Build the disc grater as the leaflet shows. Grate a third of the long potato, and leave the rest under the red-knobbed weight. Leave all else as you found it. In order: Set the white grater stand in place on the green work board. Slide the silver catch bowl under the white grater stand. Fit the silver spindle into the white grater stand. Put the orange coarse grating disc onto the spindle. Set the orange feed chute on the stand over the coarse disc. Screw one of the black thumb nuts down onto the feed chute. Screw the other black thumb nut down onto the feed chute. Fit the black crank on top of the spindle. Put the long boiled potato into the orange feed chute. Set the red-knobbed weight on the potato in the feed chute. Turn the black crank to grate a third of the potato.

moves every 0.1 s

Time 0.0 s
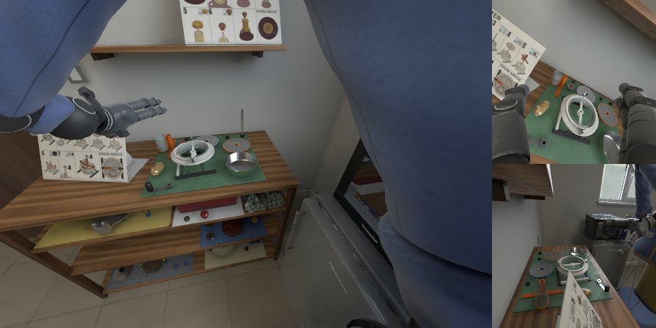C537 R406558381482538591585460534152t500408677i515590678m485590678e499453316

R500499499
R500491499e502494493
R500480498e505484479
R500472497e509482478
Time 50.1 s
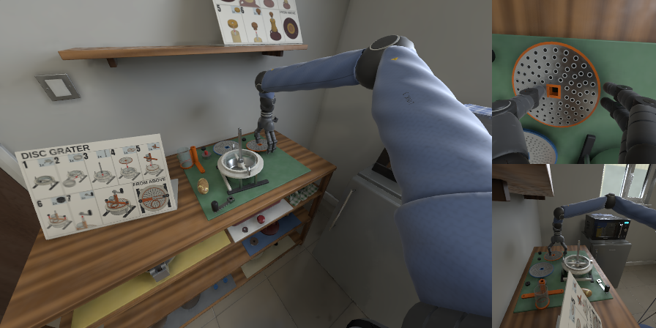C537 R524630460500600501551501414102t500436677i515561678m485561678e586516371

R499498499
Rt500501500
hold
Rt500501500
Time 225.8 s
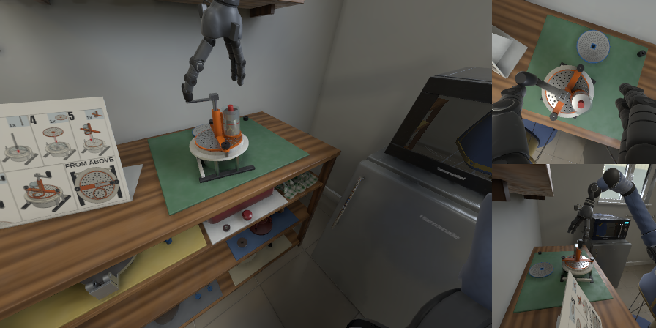C537 R476529386476594523569500573152t500404674i515591678m485590678e599452322

R485499542t500500501
R498498543t500503502
R510499543t500505502
R523499538t500506502
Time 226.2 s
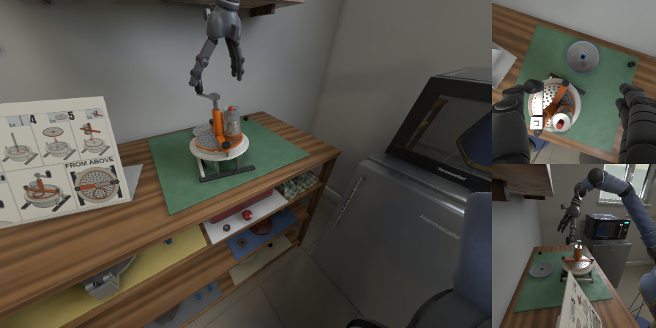C537 R476529407475594523568501573152t500403675i515591678m485590678e591454327

R533499531t500506502
R540499519t500506503
R544499508t500507503e529505490
R545499494501501499500t500507503
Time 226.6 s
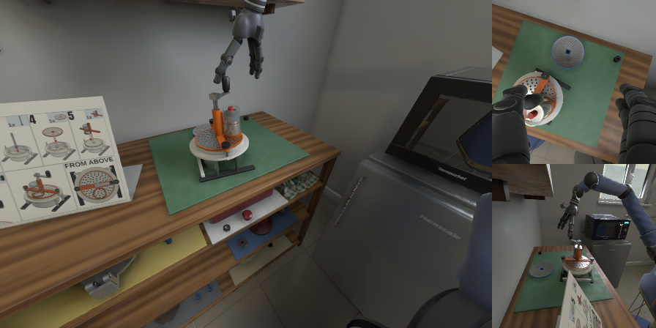C537 R494529414474594523569501572152t500406676i515591678m485590678e601456326

R542498482t500507503
R535499470t500505502
R526499462
R513498456
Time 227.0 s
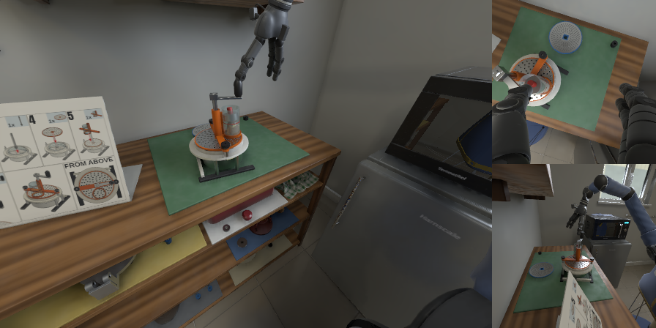C537 R507529403475594524570500572152t500413679i515591678m485590678e618459317

R501498453t500498499e519499482
R487498454t500496499
R476498458t500495498
R466499467t500493497
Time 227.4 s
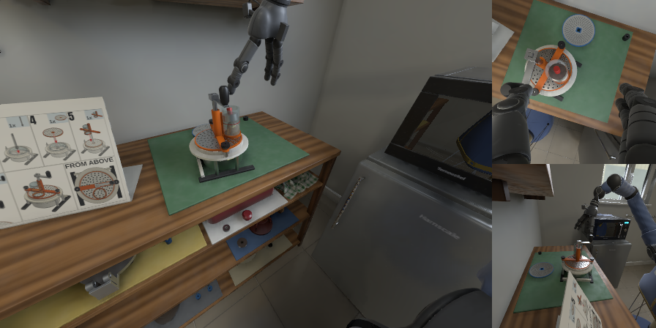C537 R501529382476594525570499572152t500413679i515591678m485590678e622457311

R459499477t500493497e477490507
R454499490t500493497e469489511
R453498501t500493497e464491516
R457499515t500493497e464495520
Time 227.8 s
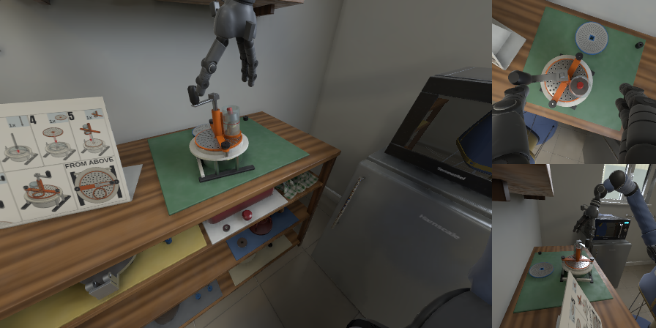C537 R482529380476594524569499572152t500407676i515591678m485590678e607452315

R463499527e465499521
R473499536e470502520
R483499541e477504518
R497499544t500501501e486506516
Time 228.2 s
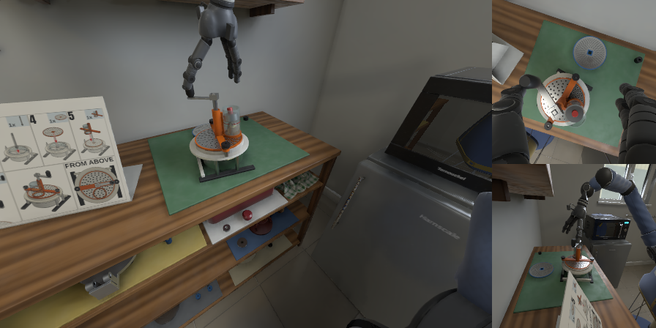C537 R472529394476594523569500573152t500403674i515591678m485590678e592451323

R509499543t500503501e495508513
R522499538t500505502e505509508
R531499532t500506503e514508503
R539498521t500506503
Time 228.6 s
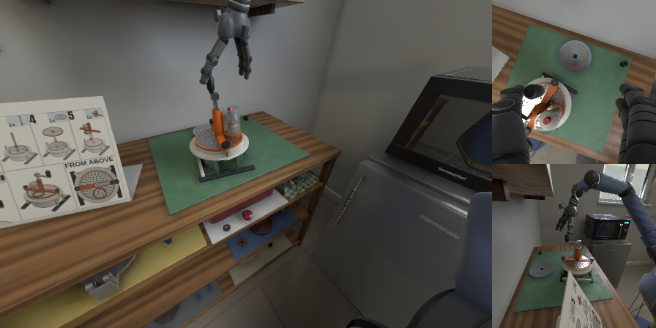C537 R483529413475594523569501573152t500403674i515591678m485590678e593454326

R544498510t500507504
R545499496t500508504
R543499483t500508503
R536499471t500507503e542515489
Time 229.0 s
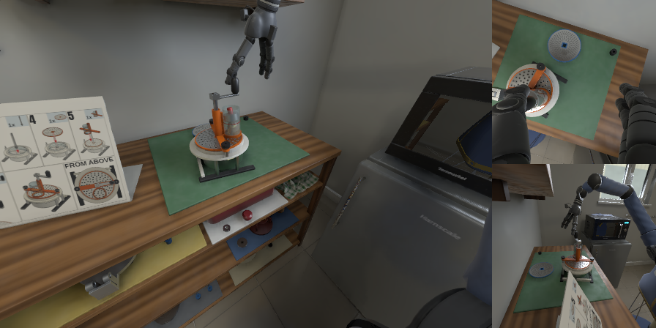C537 R502529410475594524569500572152t500410678i515591678m485590678e609457321

R527499462t500505501e539516490
R515500456t500501500e530508485
R502498452
R488497453t500495498
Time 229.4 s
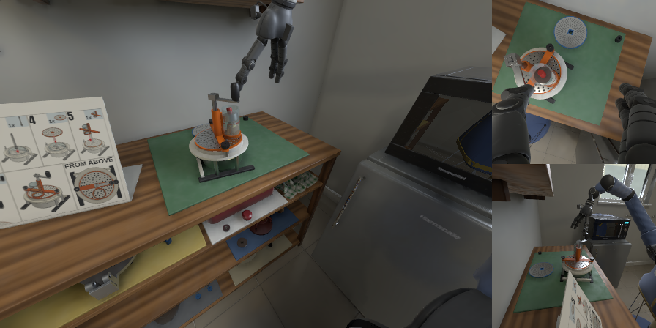C537 R507529391475594525570499572152t500415679i515591678m485590678e623461315

R478498458t500494498
R467499467t500493497e487491501
R459499476t500492497e477489506
R454499488t500493497e469490512
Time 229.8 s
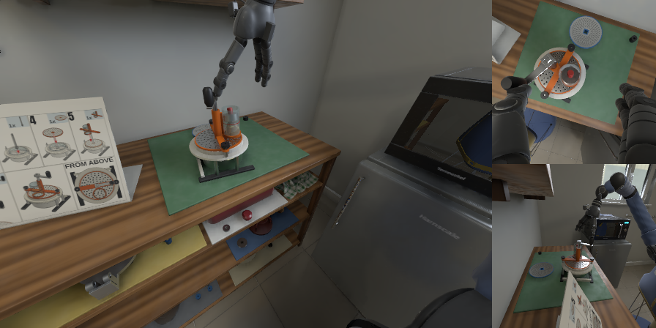C537 R492529379476594525569499572152t500411678i515591678m485590678e617456314

R453499501t500492497e465492516
R457499514
R462499525
R472498535t500499500
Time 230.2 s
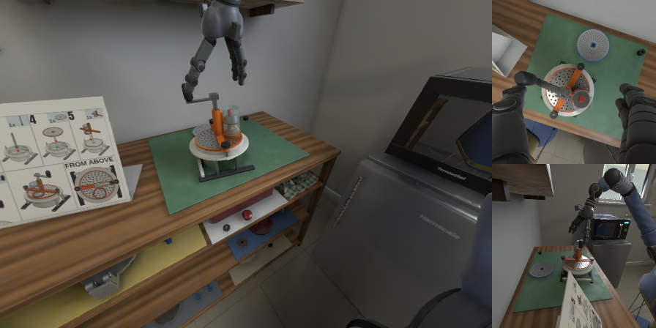C537 R476529385476594524569499572152t500404675i515591678m485590678e599452322

R482499541t500501500
R496499544t500502501e485505514
R507499543t500504501e493505510
R514498534t500505502
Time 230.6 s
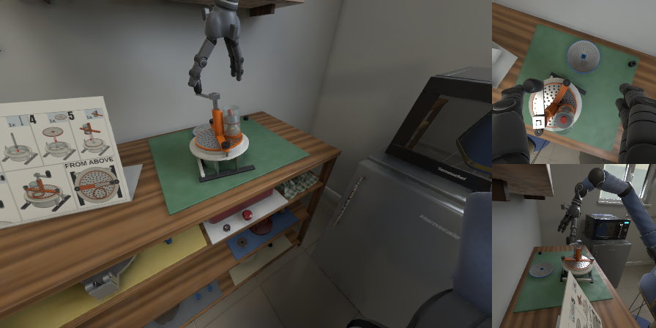C537 R474529406475594523569500573152t500404675i515591678m485590678e591454328

R515499524t500505502
R510499511t500505502
Rt500506503
hold
